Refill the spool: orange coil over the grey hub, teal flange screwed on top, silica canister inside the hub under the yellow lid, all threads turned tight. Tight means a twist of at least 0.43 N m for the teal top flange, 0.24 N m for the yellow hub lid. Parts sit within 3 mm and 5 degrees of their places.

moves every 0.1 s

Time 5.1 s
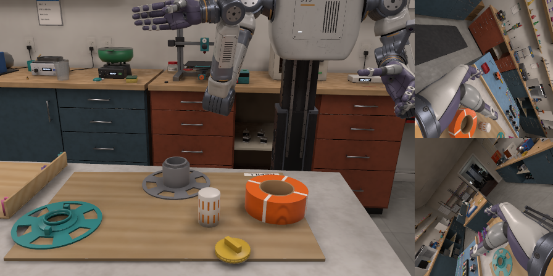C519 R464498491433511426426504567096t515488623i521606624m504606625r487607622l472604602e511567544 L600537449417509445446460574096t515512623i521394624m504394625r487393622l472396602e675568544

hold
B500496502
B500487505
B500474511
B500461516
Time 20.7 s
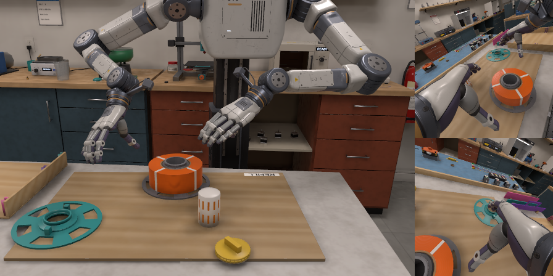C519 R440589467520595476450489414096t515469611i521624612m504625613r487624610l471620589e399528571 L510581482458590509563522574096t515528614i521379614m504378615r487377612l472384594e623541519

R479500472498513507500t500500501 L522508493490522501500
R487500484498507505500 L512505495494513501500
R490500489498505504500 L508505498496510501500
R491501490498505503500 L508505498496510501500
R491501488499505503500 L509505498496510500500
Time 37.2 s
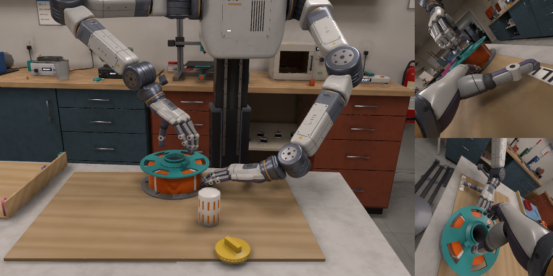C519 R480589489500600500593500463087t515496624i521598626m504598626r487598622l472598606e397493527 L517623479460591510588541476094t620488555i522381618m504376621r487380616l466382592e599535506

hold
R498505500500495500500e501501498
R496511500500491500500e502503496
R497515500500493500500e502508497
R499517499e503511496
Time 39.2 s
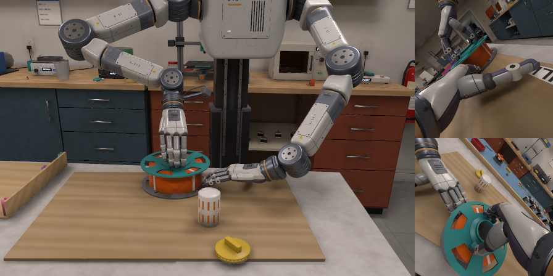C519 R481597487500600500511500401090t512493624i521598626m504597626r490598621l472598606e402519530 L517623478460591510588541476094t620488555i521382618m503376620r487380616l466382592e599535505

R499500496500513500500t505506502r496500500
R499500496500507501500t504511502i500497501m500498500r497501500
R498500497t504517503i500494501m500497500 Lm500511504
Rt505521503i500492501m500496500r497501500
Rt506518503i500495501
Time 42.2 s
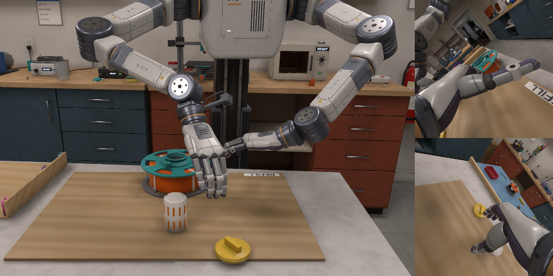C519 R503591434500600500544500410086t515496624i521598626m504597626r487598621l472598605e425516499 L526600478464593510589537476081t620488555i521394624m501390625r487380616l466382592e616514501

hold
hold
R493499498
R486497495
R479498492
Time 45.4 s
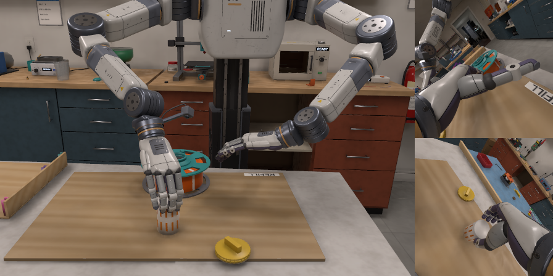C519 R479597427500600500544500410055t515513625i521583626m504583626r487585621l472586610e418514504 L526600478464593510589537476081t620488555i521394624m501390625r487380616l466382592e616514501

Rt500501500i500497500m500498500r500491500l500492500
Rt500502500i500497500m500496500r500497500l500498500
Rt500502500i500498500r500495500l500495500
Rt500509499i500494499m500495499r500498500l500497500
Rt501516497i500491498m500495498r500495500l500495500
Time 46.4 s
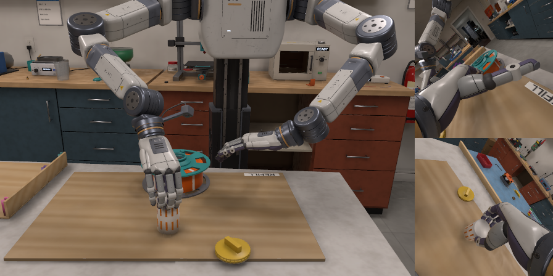C519 R479596427500600500544500410045t515517624i522577625m504577626r488571621l472573609e418513504 L526600478464593510589537476081t620488555i521393624m501390625r487380616l466382592e616514501

R500476501t500513498i499491499m500494499e493487502
R500462505t500511498i499492499m500495499e489480504
R500454511t501510498i499494499e485477508
R499449520t501508499i500495499m501496499
R499453531
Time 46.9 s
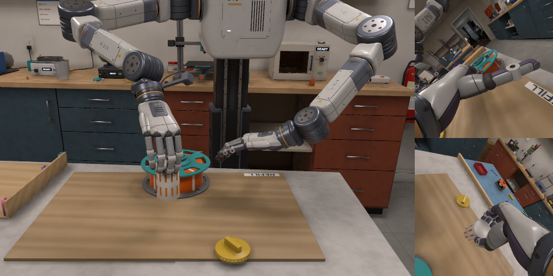C519 R479575433500600500544500410046t515516624i521577625m504577626r488570621l472573609e411504508 L526600478464593510589538476081t620488555i521393624m501390625r487380616l466382592e616514501

R499464544501499500500t500509499
R499478554t500511498i499494499
R499489558t500512498
R499497560500499500500i499493499
R499504560m500495499
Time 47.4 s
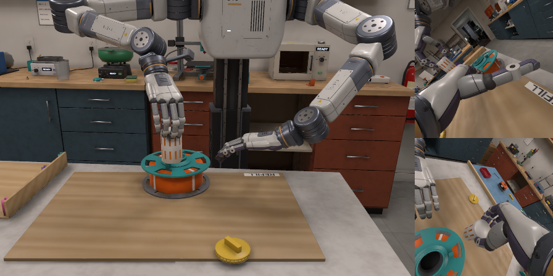C519 R479567458500600499545500411046t515516624i521577625m504577626r488570621l472573609e400499524 L526600478464593510589538476081t620488555i521393624m501390625r487380616l466382592e616514501

R499508558501499500500t501513499
R499510554501499500500
R499511549t501513498
R499509538
R500507526501499500500t500511499i500493500
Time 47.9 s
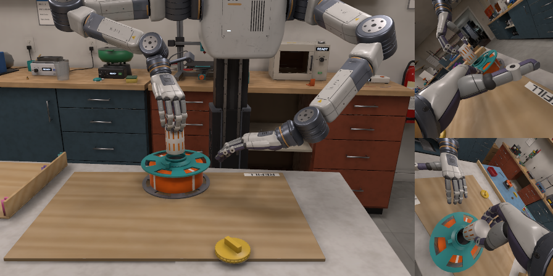C519 R478571485500600500546500411045t515517624i521577625m504577626r488570621l472573609e394498537 L526600478464593510589537476081t620488555i521393624m501390625r487380616l466382592e616514501

R500504513t500510499i500494500
Rm500496499
Rt500509499
Rt500507499i500495499
R500501501t500506499i500496499m500497499
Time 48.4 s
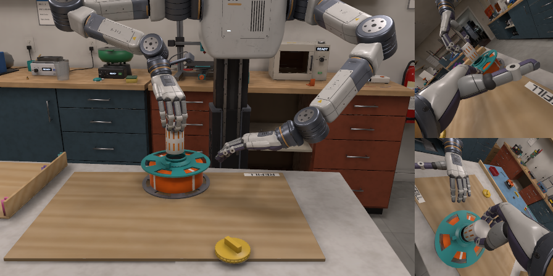C519 R478572487500600500546500411046t515516625i521577626m504576625r488570621l472573609e393498539 L526600478464593510589537476082t620488555i521392624m501390625r487380616l466382592e616514501

R500506503499500500500
R501512504t500508499
R501516503499500501500t500512498i499494499m501496499
R500518501t501514498i499493499e503505492
R499523500m501495499
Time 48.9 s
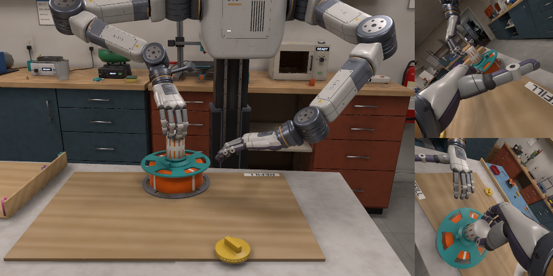C519 R478580488499600499547499412045t515517624i521577625m504577625r488570621l472573609e394500537 L526600478464593510589537476082t620488555i521392623m501390625r487380616l466382592e616514501

R499527500i500492499
R500528501
R500526501
R500520501
R500514501
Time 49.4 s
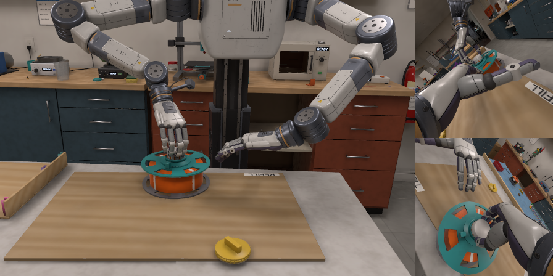C519 R478592488499600499547499412045t515517624i521577625m504577625r488570621l472573609e396505533 L526600477464593510589537476082t620488555i521392623m501390625r487380616l466382592e616514501

R500507501
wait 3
R500502501t500510499i499494500m500496500
Rt500503500i500498500m500499500
Rt500499500i500501500m500501500r500501500l500501500
Rt500497500i500503500m500504500r500504500l500504500
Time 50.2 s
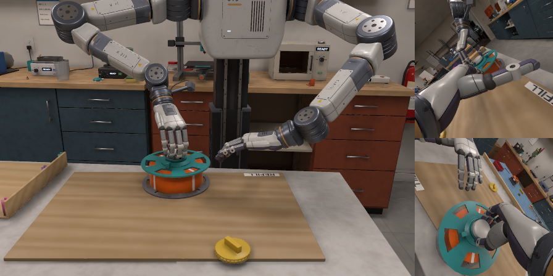C519 R478593488499600498547499412046t515516624i521578626m504577625r488570621l472573609e397506533 L526600478464593510589537476082t620488555i521392623m501390625r487380616l466382592e616514501

Rt500495500i500505500m500506501r500506500l500506500
Rt500493500i500507500m500509501r500513500l500510500
Rt500495500i500507500m500510501
R500501500t500498500i500502500m500510501l500505500
R500501499500500500500i500499500m500509501l500504500
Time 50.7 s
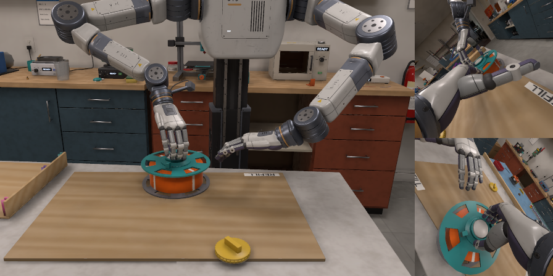C519 R478593488499600499546499411062t515509624i521586626m504586625r487584621l472584610e397506533 L526600478464593510589537476082t620488555i521392623m501390625r487380616l466382592e616514501

R500499499m500501501
R500496499m500497500
R501487497500502499500m500496500
R504479491499505499500
R512481475496513497500
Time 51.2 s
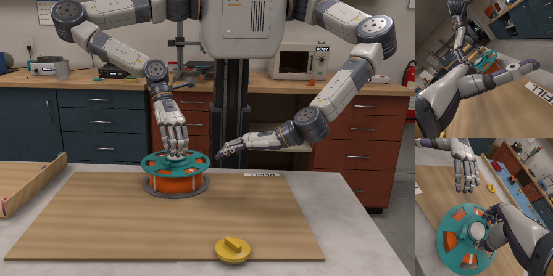C519 R479589487500600498544498410061t515509624i521585626m504585625r487585621l472587610e396505533 L526600478464593510589537476082t620488555i521392623m501390625r487380616l466382592e616514501

R520488458494521495500m500499500e518517469
R526495446493527494500e528526458
R527499442492529493500e536531457
R528502441491530492500e542534459
R528503442492530492500
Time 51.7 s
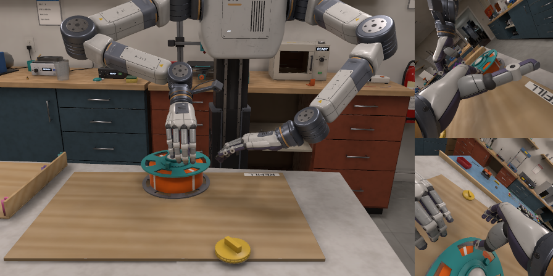C519 R490586463506599486504485401060t515509624i521585626m504585625r487585621l472587610e411518514 L526600477464593510589537476082t620488555i521392623m501390625r487380616l466382592e616514501

R528504443492529492500
R528505443492529491500e553530470
R528506442493529489500e556525473
R527507442493528488500e560523477
R527510442494528489500e565521480
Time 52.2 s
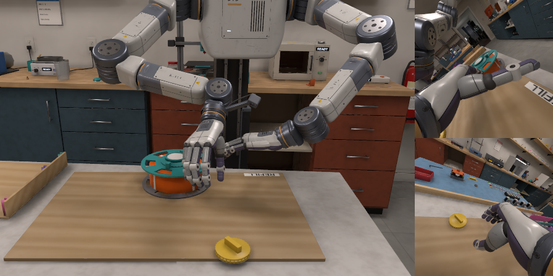C519 R505588429511594467447477418060t515509624i521585626m504584625r487585621l472587610e438532499 L526600477464593510589537476082t620488555i521392623m501390625r487380616l466382592e616514501

R526514445496526490500e569515482
R522520452502520495500
R516527461509513499500
R510529470513507502500
R506527479514502503500
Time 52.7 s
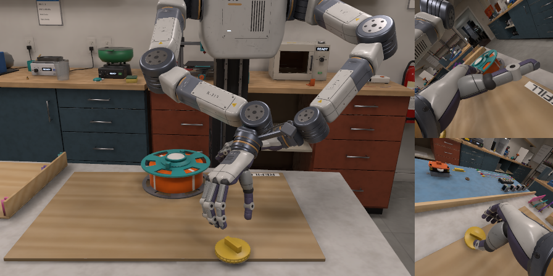C519 R515598407508595468423486437060t515509624i521585626m504584625r487585621l472587610e472535491 L526600477464593510589537476082t620488555i521392623m501390625r487380616l466382592e616514501

R502519488510500503500
R500509495
R499502499501500501500
hold
Rt500501500i500499500m500499500r500499500
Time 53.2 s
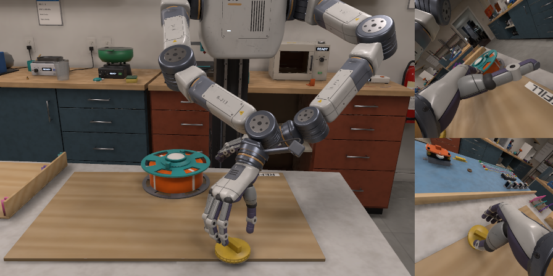C519 R516604404505598480423491437060t515509624i521585626m504584625r487585621l472587610e482534490 L526600478464593510589537476082t620488555i521392623m501390625r487380616l466382592e616514501

R500505500t500512500i500488500m500488500r500488500l500489500
R500511500m500488500
R500515500t500511500i500488500m500488500r500488500l500491499
R500514500t500510500r500495500l500492499
R500510500t500508500i500494500m500494500r500495500l500496500
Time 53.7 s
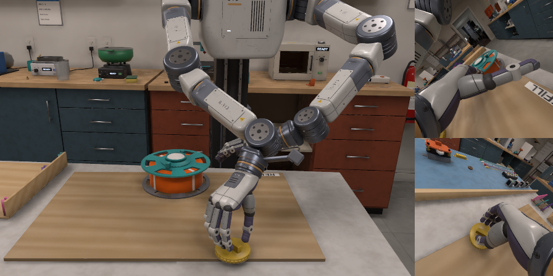C519 R516609404505598480423491437032t515523625i521570626m504570626r487571622l472574609e485535492 L526600478464593510589537476082t620488555i521392623m501390625r487380616l466382592e616514501

R500505500t500504500i500495500m500495500r500495500l500495500
Rt500501499i500497499m500498499l500496500
Rt500507498i500495499m500497499r500498500l500497500
Rt500501500i500499500m500499500r500499500
Rt500502501i500497501m500496501r500495500l500495500 L494500502
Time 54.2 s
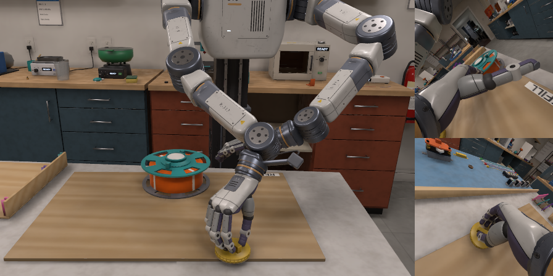C519 R516610404505598480423491437019t515530623i521564625m504565625r487566622l472568609e487535492 L526600478464593510589537476082t620488555i521392623m501390625r487380616l466382592e616514501

Rt500501501i500496500m500496500 L485499504
Rt500504500i500495500m500495500r500495500l500495500 L477498506
Rt500505500i500494500m500494500r500495500l500495500 L474498506
Rt500505500i500495500m500495500r500495500l500495500 L477501506
Rt500500499m500494500r500495500l500494500 L483506505
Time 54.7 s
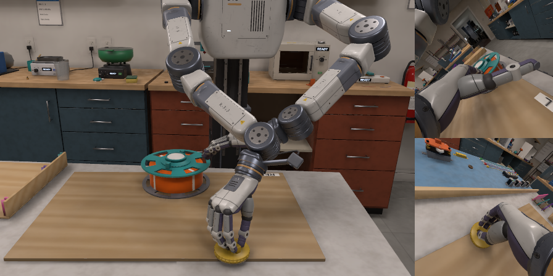C519 R515610404505598480423491437010t515533625i521558626m504557626r487558622l472560609e487535492 L516599480464593510589537476082t620488555i521392623m501390625r487380616l466382592e610515499

R500499500t500502499m500499499r500494500l500493500 L490507503
R500498500t501508498i500496499m500499499r500495500 L496505501
R500492500t501515496i499494498m500499499 L499501500
R500482501500499500500t501518495i499492497m500497499r500497499
R499470503500497499500t501516495e470493492
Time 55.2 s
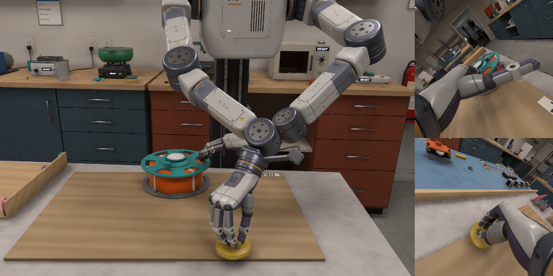C519 R516607404505598480424491436007t516534624i521558626m504556625r487553622l472553609e483535491 L513601481464593510589537476082t620488555i521392623m501390625r487380616l466382592e608516499

R497461506500493500500i500490496m500496498r501496498e458490492
R494457512500486500500t500515495
R492457520501477500500r501497499
R488462528501470500500
R486472534500464500500e427486514
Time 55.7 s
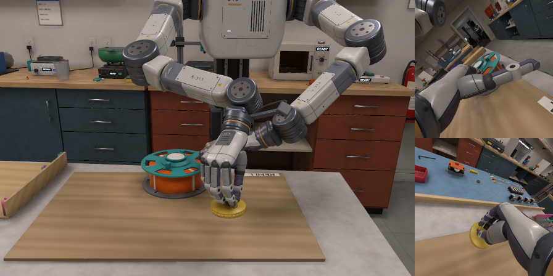C519 R513586411511598482446491416007t516534625i522557626m504555625r487552622l472553609e455530491 L513601481464593510589538476082t620488555i521392623m501390625r487380616l466382592e608516499

R485483537500461500500e429483519
R485490539501459499500e434481523
R485495539501458499500e442479525
R484496538501458500500
R483497538500458500500
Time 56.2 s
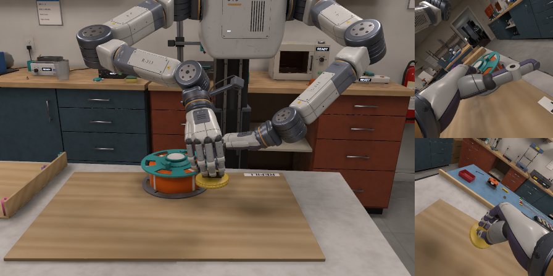C519 R505580431519598494514491401007t516534625i522557626m504555625r488552622l472553609e423520502 L513601481464593510589537476082t620488555i521392623m501390625r487380616l466382592e608516499

R483498538501459499500
R484499535501461499500e474463512
R486499529500467499500e483468507
R487499523500472499500
R487501523500473500500
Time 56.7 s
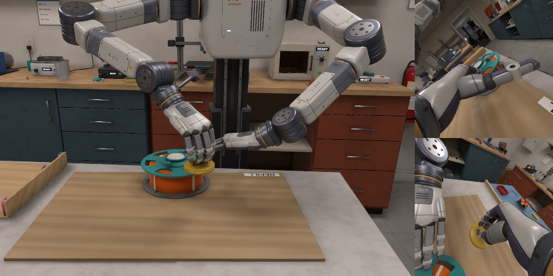C519 R499580448519598506566492425007t516534625i522557626m504555625r488552622l472553609e411505509 L513601481464593510589537476082t620488555i521392623m501390625r487380616l466382592e608517499

R487501523500472500500e492505511
R487502526500470499500t499515495m501497499e493516514
R485502529500467499500e495516512
R483502532500463500500e498509506
R482503534500460500500
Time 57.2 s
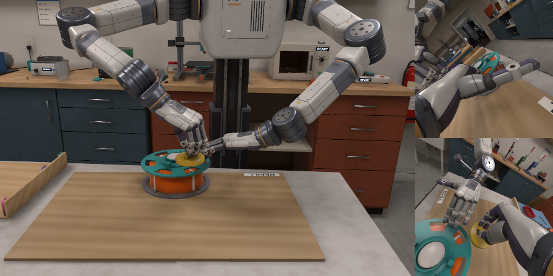C519 R490581464513598516597491476007t516534625i522557626m504555625r488552622l472553609e407510515 L513601481464593510589537476082t620488555i521392623m501390625r487380616l466382592e608516499

R482505534500459500500
R482506534500459500500
R482506533500459501500
R482507532501461501500e507500491
R484507529501465501500
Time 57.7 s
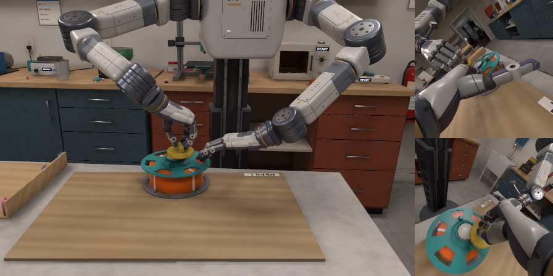C519 R481583482500598520589491545007t516534625i522557626m504555625r488552622l472553609e409512513 L513601481464593510589537476082t620488555i521392623m501390625r487380616l466382592e608516499

R487505523500471501500
R490504516500478501500t498515495i499491497r500496498
R494503509500487501500
R497502504
hold
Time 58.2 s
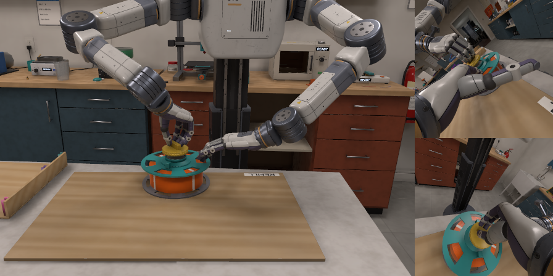C519 R476585489493598519569491572007t516534625i521558626m504555625r487552622l472553609e411512511 L513601481464593510589537476082t620488555i521392623m501390625r487380616l466382592e608516499

R500500500
hold
R500503501 L500501500
R500509503 L499503500
R500512504 L498504501
R501511502 L497504501
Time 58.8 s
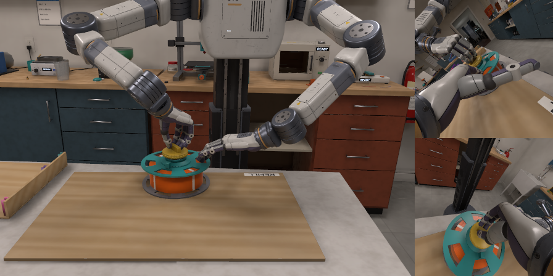C519 R476588490493598520569491571007t516534625i521558626m504555625r487552622l472553609e411513511 L513602481464593510589537476082t620488555i521392623m501390625r487380616l466382592e607517499

R501508500500504500500 L498505500
R501504500500512500500 L500507500
R502502501500525500500 L501508500
R503501501500538500500 L502508500
R504501501500548500500e472486536 L502509500
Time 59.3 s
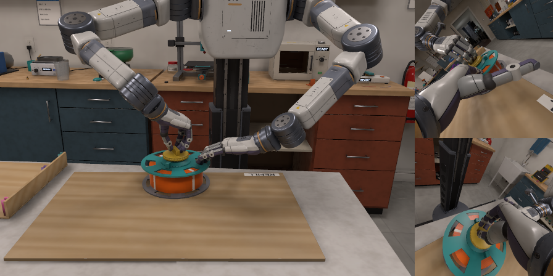C519 R477589490497598521585491553007t515534625i521557626m504555625r487552622l472553609e406513518 L513604481463592510589538476083t620488555i521392623m501387624r486380616l466382592e606520500

R504502500500552499500e473482538 L502510500
R504502498500551499500 L502510500m500505502
R503502497500547500500 L502510500
R502502497499543500500 Lm501507503
R501502497499533499500 L501509500m501508503
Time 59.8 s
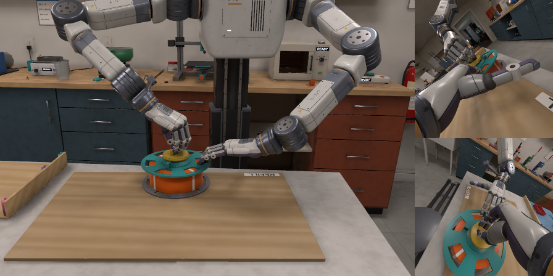C519 R480589490514598515593492465007t515534625i521557626m504555625r487552622l472553609e396504534 L514606481461591510588540476087t620488555i521389622m501383622r486380616l466382592e607522501

R501501497500525499500 Lm501509503
R500502497500520499500 Lm501510503
R500502497500519500500
R501501497500519500500
R501502497500520500500
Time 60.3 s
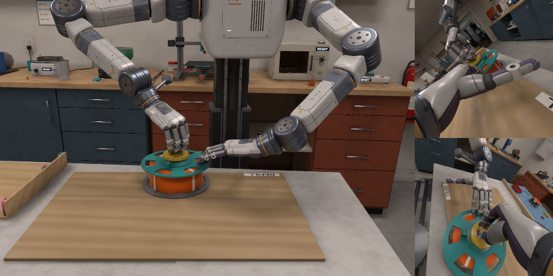C519 R481589489519598508573492433007t515534625i521557626m504555625r487552622l472553609e394503538 L513606481460591510588541476087t620488555i521388622m501383622r486380616l466382592e607522501

R500502497500522499500e499513513 Lm501511504
R500502497500524500500
R500502496500525500500
R500502496500526500500r502495498 Lm501511503
R499502495500535500500
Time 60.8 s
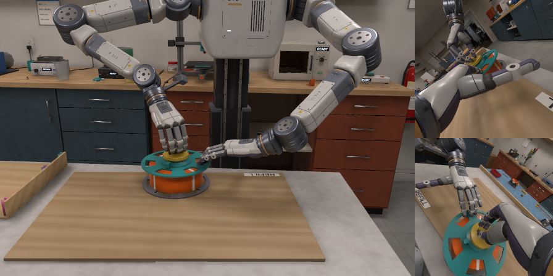C519 R481589488521598500540492409007t514534625i521557626m504555625r487553622l472553609e394509543 L513606481460591510588541476087t620488555i521388622m501383622r486380616l466382592e607522501

R499502494500546500500
R498501493499553500500
R497501493499554500500 Lm501512504
R496501494500551500500
R495501495500545500500
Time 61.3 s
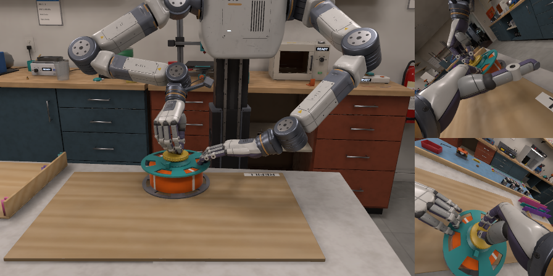C519 R481589485514598484458491410007t515534625i521557626m504555625r488552622l472553609e406535542 L513606481461591510588541476087t620488555i521388622m501383622r486380616l466382592e607522501

R496501497500529501500
R498501498500513501500 Lm501513504
hold
hold
Rt500513496i499494498m500498499r500497498 Lm501514504
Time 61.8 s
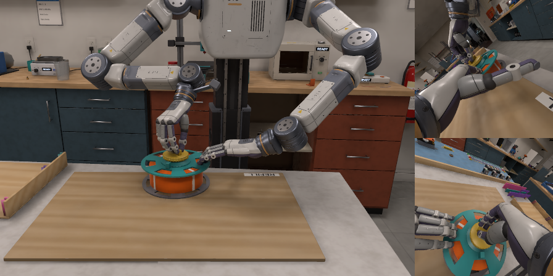C519 R480589485509598481436491424007t515534625i521557626m504555625r488552622l472553609e413545541 L513606481460591510588541476087t620488555i521388622m501383622r486380616l466382592e607522501

Rt500506498i500497499m500499499r500499499
R498501498t500499500i500501500m500501500r500501500l500501500
Rt500497500i500503500m500503500r500503500l500503500
Rt500496500i500505500m500505500r500505500l500505500
Rt499495499i500507500m500508500r500512500l500512500
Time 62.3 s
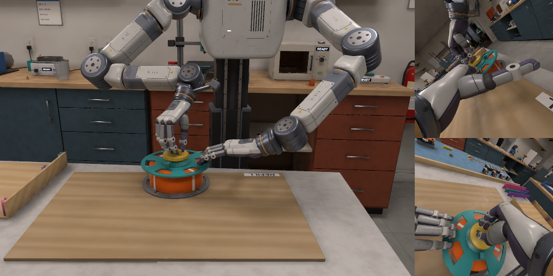C519 R479589484509598481436491424014t515530625i521560626m504558625r488555622l472556609e413545541 L513606481460591510588541476087t620488555i521389622m501383622r486380616l466382592e607522501

Ri500505500r500510500
Rt499500500l500508500
R500500499501499500500t500502500 Lm501514504
R503498500508493505500
R506495501517484510500
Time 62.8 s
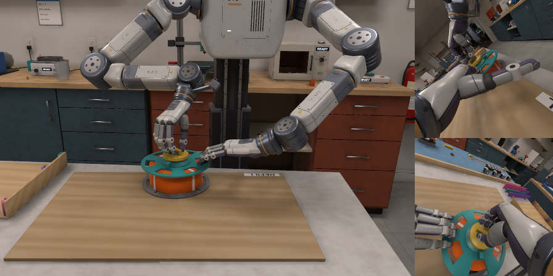C519 R480589485507599485439492421021t515528624i521565626m504564625r488565622l472567609e413544540 L513606481460591510588541476086t620488555i521389622m501384622r486380616l466382592e607522501

R506493502516472510500t500501500
R503492503507461505500
R500494505501452502500 Lm501515504
R499497506500448500500
R499500506500447499500 Lm501515503
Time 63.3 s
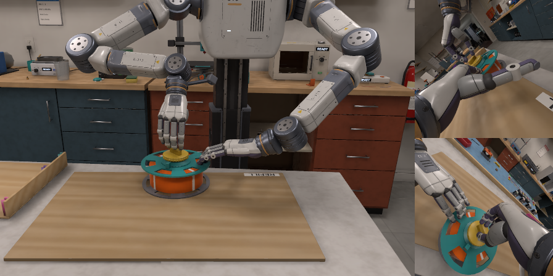C519 R481586487499600500505500400020t515529624i521565626m504564625r488565622l472567609e402527539 L513606481460591510588541476086t620488555i521389622m501384622r486380616l466382592e607522501

R498501505500447499500 Li500501500
R498500504500453499500
R497500502500460499500e491467499
R497500502501464499500 L502509500
R496500500500467499500
